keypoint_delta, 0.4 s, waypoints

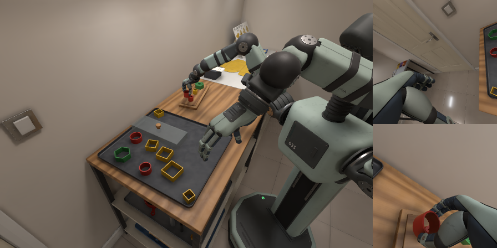R 3 590 1047, -1 100 0, -55 0 84, 38, tips 13 13 104, 20 63 106, 5 63 105, -8 36 47. L 81 323 319, 0 100 0, 94 0 35, 81, tips 13 10 103, 18 -89 104, 3 -89 105, -11 -90 102. Base. Camera 1547, 0 63 78, 100 0 0

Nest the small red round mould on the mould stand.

R523516534492500513510500490t501512498i499494499m500494498r500500500 L500500500 B500500500
